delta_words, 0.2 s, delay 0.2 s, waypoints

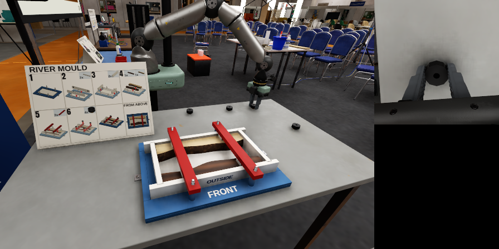R 379 420 878, 0 100 0, 50 0 -87, 31. Base. Camera 437, 1 53 85, 100 -3 0

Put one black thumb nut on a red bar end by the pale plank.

R up 8 close 31 B500501500
